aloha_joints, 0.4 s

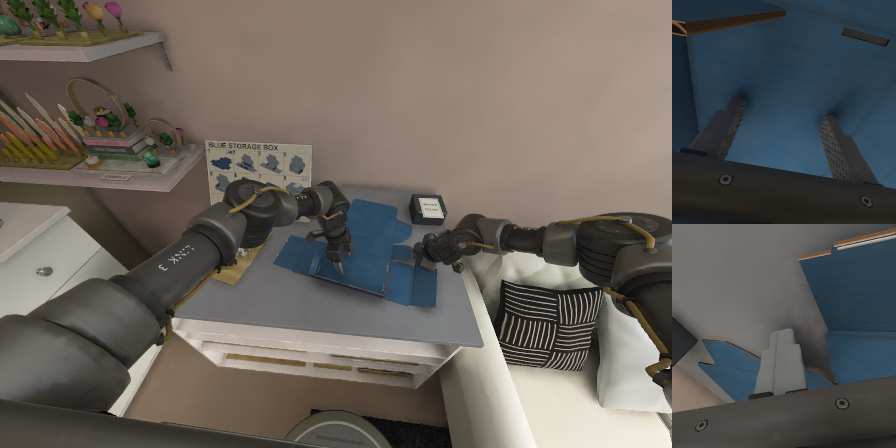R joints 79 28 -116 80 -33 -24 62, 658 -219 25, 50 10 -86, -84 29 -45, 0. L joints 78 -4 -118 42 -55 21 42, 609 35 16, -4 -20 -98, 98 -21 0, 70. Torso joints 804. Base. Head 6 45. Camera 124 9 693, 70 8 -71, 11 -99 0
[1.367, -0.073, -2.057, 0.726, -0.961, 0.362, 0.725, 0.64, 1.373, 0.484, -2.025, 1.390, -0.579, -0.415, 1.089, 0.00, 0.804, 0.000, 0.000, 0.000, 0.110, 0.794]

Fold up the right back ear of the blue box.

[1.331, -0.108, -2.099, 0.633, -0.934, 0.408, 0.692, 0.63, 1.423, 0.426, -1.964, 1.380, -0.679, -0.393, 1.153, 0.00, 0.803, 0.000, 0.000, -0.001, 0.110, 0.793]
